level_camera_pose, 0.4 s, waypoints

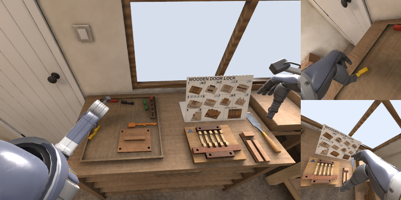R 393 321 306, 0 100 0, 34 0 94, 96, tips 15 -12 123, 21 106 124, 4 106 125, -13 107 122, -28 104 102. L -340 640 431, -5 100 1, 94 5 -35, 23, tips 15 -20 124, 15 -74 125, 7 -44 74, -10 -40 66, -22 -39 60. Base. Head 20 45. Camera 730, 0 71 70, 100 0 0
R598580327500600500534500594096t500500500i500500500m500500500r500500500l500500500 L415660358495600501594505465023t500500500i500500500m500500500r500500500l500500500 B500500500 E500500

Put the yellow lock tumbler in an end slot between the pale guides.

L416668358495600501594505465023i500501500m500500499r500500499
